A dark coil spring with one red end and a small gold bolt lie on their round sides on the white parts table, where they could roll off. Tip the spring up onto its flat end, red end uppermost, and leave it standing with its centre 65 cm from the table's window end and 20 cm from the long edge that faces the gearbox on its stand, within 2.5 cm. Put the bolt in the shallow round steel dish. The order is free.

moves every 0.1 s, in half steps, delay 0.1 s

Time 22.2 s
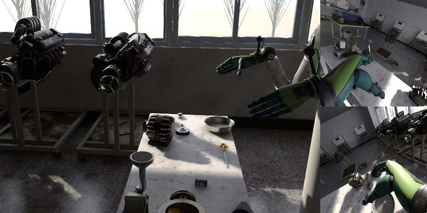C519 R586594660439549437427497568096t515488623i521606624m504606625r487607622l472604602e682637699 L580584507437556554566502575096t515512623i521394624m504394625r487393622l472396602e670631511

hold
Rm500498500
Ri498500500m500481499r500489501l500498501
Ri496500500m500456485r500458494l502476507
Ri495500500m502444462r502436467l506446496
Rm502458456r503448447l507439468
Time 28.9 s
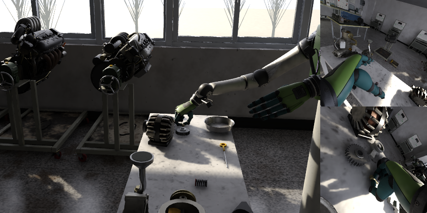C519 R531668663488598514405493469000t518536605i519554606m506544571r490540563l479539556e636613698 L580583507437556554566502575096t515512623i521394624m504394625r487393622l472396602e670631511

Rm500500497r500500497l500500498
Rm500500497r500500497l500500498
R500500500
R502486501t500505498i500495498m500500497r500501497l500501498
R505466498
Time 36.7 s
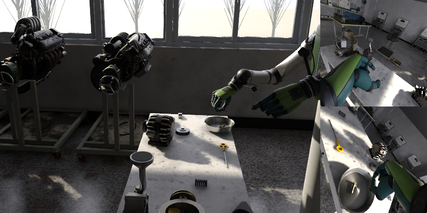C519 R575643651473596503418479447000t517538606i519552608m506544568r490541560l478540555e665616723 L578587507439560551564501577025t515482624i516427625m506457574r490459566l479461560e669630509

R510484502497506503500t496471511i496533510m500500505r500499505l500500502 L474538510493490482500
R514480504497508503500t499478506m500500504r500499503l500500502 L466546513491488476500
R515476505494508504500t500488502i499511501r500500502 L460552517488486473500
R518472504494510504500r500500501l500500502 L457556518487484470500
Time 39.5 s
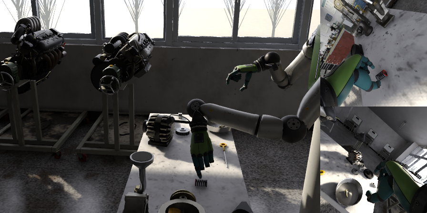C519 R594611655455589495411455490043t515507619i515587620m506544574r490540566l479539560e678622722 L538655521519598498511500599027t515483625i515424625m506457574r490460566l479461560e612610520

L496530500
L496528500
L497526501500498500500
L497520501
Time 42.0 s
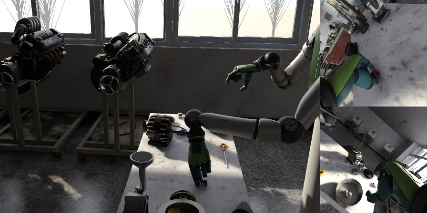C519 R594611655455589495411455490043t515507619i515587620m506544574r490540566l479539560e678622722 L537663521519598498511500599010t515471624i515435625m506457569r490460561l479460555e612612523

Lm500500497r500500497l500500498
L500496500
L498482504m500500497r500499497l500499498
L496466505501500503500
L493460510503500514500
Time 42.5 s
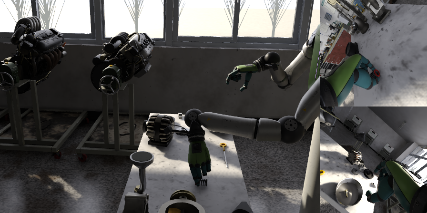C519 R594611655455589495411455490043t515507619i515587620m506544574r490540566l479539560e678622722 L536661521519598498511500599010t515471624i515435625m506457566r490459558l479460553e612611523

L491460516502500525500m500499498r499499499l500499499
L492470518504500532500
L493480517505500535500e531512474
L495488515504500537500m500499499r500498499l500500499
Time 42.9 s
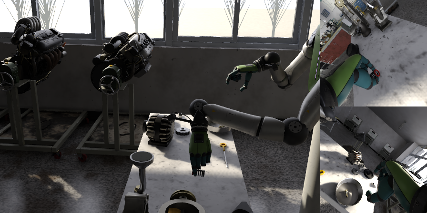C519 R594611655455589495411455490043t515507619i515587620m506544574r490540566l479539560e678622722 L534653525499600500511500599010t515471624i515435625m506456563r490458556l478458552e617613518

L495492515506500537500
L494496515506500537500
L494498515504500537500
L494498515504500537500
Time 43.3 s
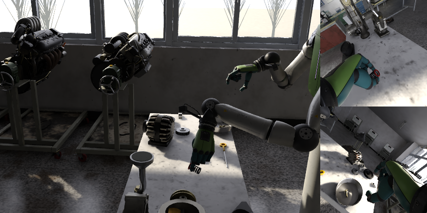C519 R594611655455589495411455490043t515507619i515587620m506544574r490540566l479539560e678622722 L531652529470595504511500599011t515471624i515435625m506455563r490457556l478458551e625618515

L494498515505500535500
L494500515504500537500e533514488
L494502515506500537500e533514488
L494504515506500537500e533516495
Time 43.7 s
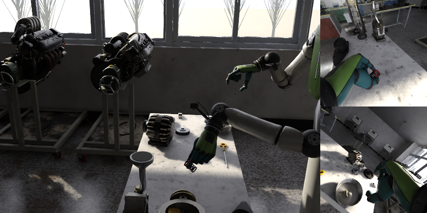C519 R594611655455589495411455490043t515507619i515587620m506544574r490540566l479539560e678622722 L529651532446584507512500599011t515471624i515435625m506455563r490457556l478458551e632621512

L492506514504500537500
L493508517504500537500
L493508517506500537500
L493508512505500535500
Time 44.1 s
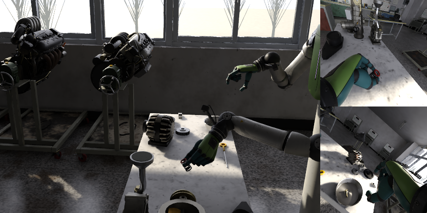C519 R594611655455589495411455490043t515507619i515587620m506544574r490540566l479539560e678622722 L526652536423562510513500599011t515471624i515435625m506455563r490457556l478458551e639625514

L493510510502500529500
L497510507501500522500
L498506506503500514500e506504502
L498502504501500507500
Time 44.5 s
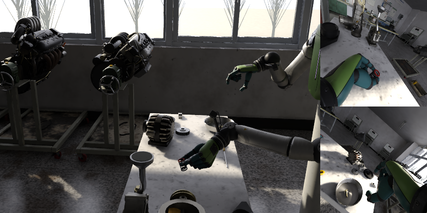C519 R594611655455589495411455490043t515507619i515587620m506544574r490540566l479539560e678622722 L525653538414549511513500599011t515471624i515435625m506455563r490457556l478458551e642628516

L498500499
hold
hold
L502514501
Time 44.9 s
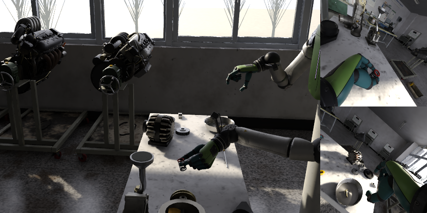C519 R594611655455589495411455490043t515507619i515587620m506544574r490540566l479539560e678622722 L524653538413547511513500599011t515471624i515435625m506455563r490457556l478458551e642628516

L501526503
L501528503
L502522501
L504518500
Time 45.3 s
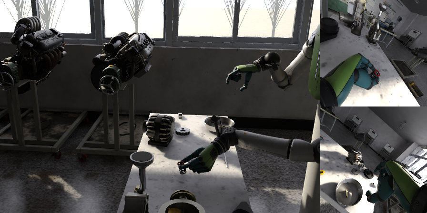C519 R594611655455589495411455490043t515507619i515587620m506544574r490540566l479539560e678622722 L525658539413547512513500599011t515471624i515435625m506455563r490457556l478458551e643629517

L507510499e511508509
L510506498e518512510
L512508497t501490497i502511497e518510508
R500500500 Lt500497499i500504499
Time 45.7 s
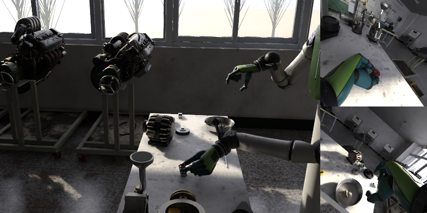C519 R594611655455589495411455490043t515507619i515587620m506544574r490540566l479539560e678622722 L526660539413547512513500599011t516471624i515435625m506455563r490457556l478458551e646631519

L503504499t500501500i500499500
Lt499501500
Lt499501500i500498500
Lt499502500i500498500
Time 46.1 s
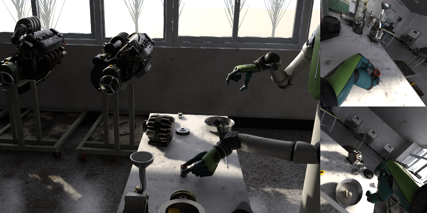C519 R594611655455589495411455490043t515507619i515587620m506544574r490540566l479539560e678622722 L527660538413547512513500599014t516473624i515433625m506455563r490457556l478458551e646631519

Lt500506500i500494500m500501502r500501501l500501501
Lt500510500i500491500m500501506r500501502
Li500492500r500501505l500501504
Lm500500506r500503505
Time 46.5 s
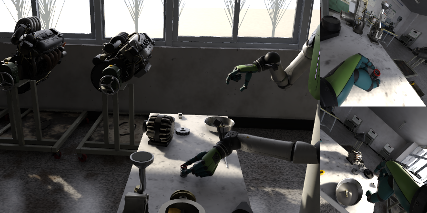C519 R594611655455589495411455490043t515507619i515587620m506544574r490540566l479539560e678622722 L527660538413547512513500599026t515481624i515425625m506456567r490458558l478460552e646631519

Lm500500506r500502506l501501506
Lr500501505
Lm500500503r500500504l501501504
hold
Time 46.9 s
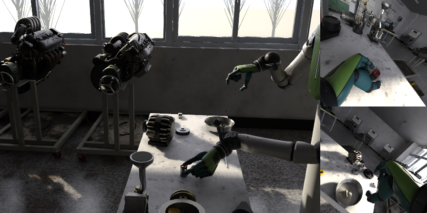C519 R594611655455589495411455490043t515507619i515587620m506544574r490540566l479539560e678622722 L527660538413547512513500599029t515483624i515423625m506456573r490460565l479461559e646631519

Lm500500501
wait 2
L511484500
L522466499t500503500i500497500
L538448499493506497500t500509500i500491500
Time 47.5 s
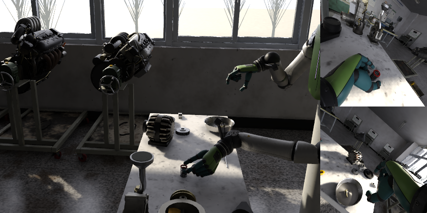C519 R594611655455589495411455490043t515507619i515587620m506544574r490540566l479539560e678622722 L530657538413547512513500599029t515484624i515423625m506456574r490460566l479461559e648631517

L545436502483514493500t500510500i500491500e523476447
L549432504477518492500i500493500e521466437
L547436507474522491500t500503500e516460437
L546440509472524488500i500499500e511456439
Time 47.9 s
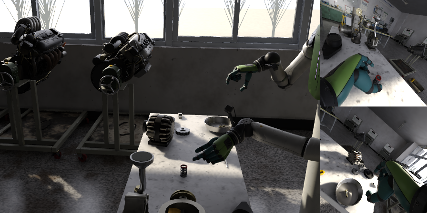C519 R594611655455589495411455490043t515507619i515587620m506544574r490540566l479539560e678622722 L540643539417554515526514596043t515493624i515413625m506456574r490460566l479461559e653624505

L546440509471522487500e508452442
L544446508474520491500e505452448
L538452508477520492500
L528464506482516492500
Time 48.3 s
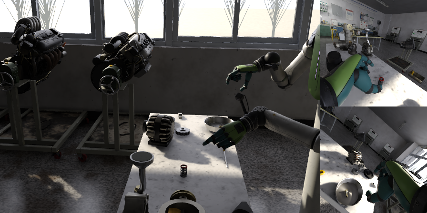C519 R594611655455589495411455490043t515507619i515587620m506544574r490540566l479539560e678622722 L550631541424564515542529586044t515493624i515413625m506456574r490460566l479461559e654614493

L516476503489508495500
L508488501494504498500
hold
hold
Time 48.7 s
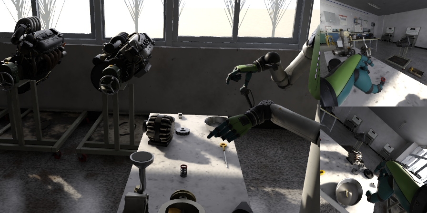C519 R594611655455589495411455490043t515507619i515587620m506544574r490540566l479539560e678622722 L552628542427567515547533582044t515493624i515413625m506456574r490460566l479461559e654611491

hold
hold
hold
hold
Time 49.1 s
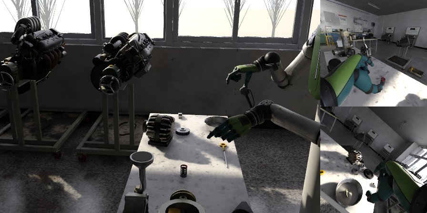C519 R594611655455589495411455490043t515507619i515587620m506544574r490540566l479539560e678622722 L552628542427566515547533582044t515493624i515413625m506456574r490460566l479461559e654611491

hold
hold
hold
hold
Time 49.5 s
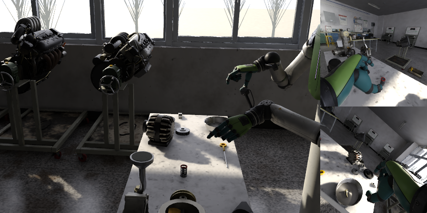C519 R594611655455589495411455490043t515507619i515587620m506544574r490540566l479539560e678622722 L552628542427566515547533582044t515493624i515413625m506456574r490460566l479461559e654611491

done
